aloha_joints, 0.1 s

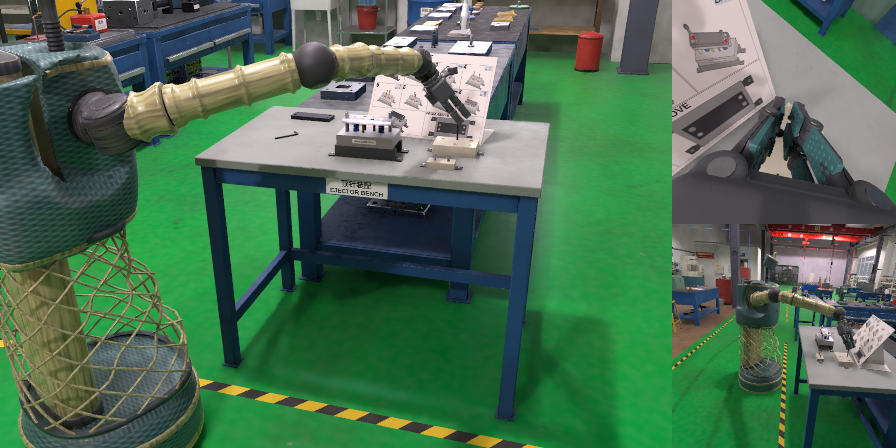R joints 109 38 54 55 82 55 59, 1078 -548 117, 52 -37 -77, -57 -82 1, 10. Torso joints 551. Base. Camera -621 -1765 706, 62 66 -42, 72 -69 -3
[1.899, 0.656, 0.941, 0.965, 1.430, 0.956, 1.038, 0.09, 0.551, 0.000, 0.000, 0.000]

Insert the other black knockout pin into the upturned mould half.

[1.921, 0.656, 0.946, 0.964, 1.441, 0.978, 1.021, 0.00, 0.551, 0.000, 0.000, 0.000]
